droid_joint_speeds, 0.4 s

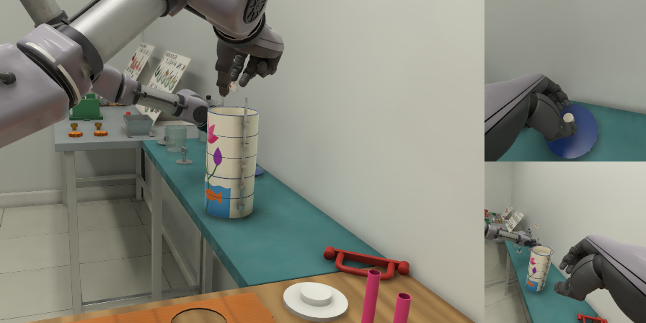R joints -6 31 138 68 -68 -2, 400 -161 326, 3 53 -85, 74 56 38, 25, tips 15 27 125, 22 66 126, 5 67 126, -11 40 66, -27 38 59. L joints 23 8 49 4 -21 43, 644 358 46, 37 -32 -87, -79 -60 -12, 30, tips 15 -24 124, 22 -69 125, 5 -70 125, -11 -40 66, -27 -38 59. Torso joints 610. Base. Camera 138 -851 414, 37 89 -28, 93 -37 5

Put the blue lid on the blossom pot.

[0.00, 0.00, 0.00, 0.00, 0.00, 0.00, 0.75, 0.000, 0.000, 0.000, 0.000, 0.000, 0.000, 0.000, 0.000, 0.000, 0.000, 0.000, 0.000, 0.000, 0.000, 0.000, 0.07, -0.02, -0.20, -0.04, 0.11, 0.00, 0.80, 0.000, -0.009, 0.000, -0.001, 0.014, 0.000, 0.000, 0.011, 0.000, 0.000, 0.000, 0.000, 0.000, 0.000, 0.000, 0.000, 0.000, 0.000, 0.000]
